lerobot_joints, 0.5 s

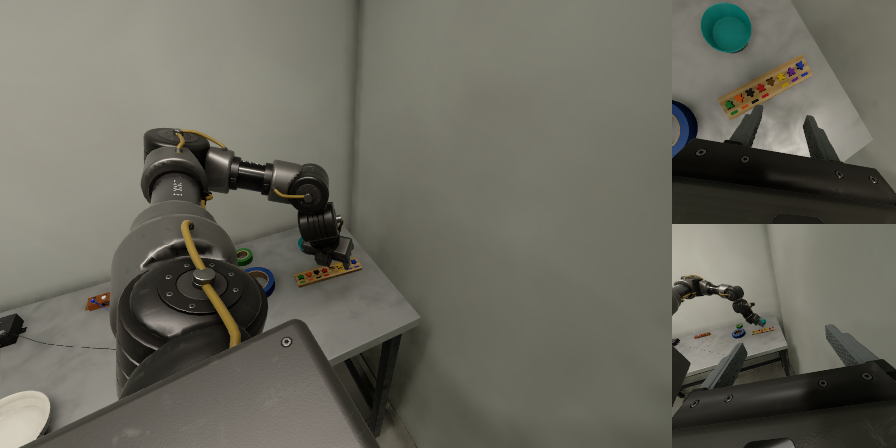R joints 70 51 -43 142 -44 -4 -78, 422 -73 446, 28 94 -20, 96 -27 8, 110. L joints 69 88 -87 119 -64 -32 -25, 391 584 107, 33 26 -91, 64 -77 1, 57. Torso joints 815. Camera 95 76 675, 41 69 -60, 86 -51 0
{"right_j1.pos": 70.1, "right_j2.pos": 51.0, "right_j3.pos": -42.8, "right_j4.pos": 141.7, "right_j5.pos": -43.7, "right_j6.pos": -4.4, "right_j7.pos": -78.0, "right_grip.pos": 100, "left_j1.pos": 69.1, "left_j2.pos": 88.4, "left_j3.pos": -86.7, "left_j4.pos": 119.0, "left_j5.pos": -64.0, "left_j6.pos": -31.8, "left_j7.pos": -24.8, "left_grip.pos": 52, "t1.pos": 814.8}

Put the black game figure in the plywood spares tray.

{"right_j1.pos": 70.2, "right_j2.pos": 51.1, "right_j3.pos": -42.7, "right_j4.pos": 141.8, "right_j5.pos": -43.7, "right_j6.pos": -4.5, "right_j7.pos": -77.9, "right_grip.pos": 100, "left_j1.pos": 71.8, "left_j2.pos": 87.4, "left_j3.pos": -83.6, "left_j4.pos": 130.3, "left_j5.pos": -80.1, "left_j6.pos": -33.2, "left_j7.pos": -2.7, "left_grip.pos": 100, "t1.pos": 814.8}
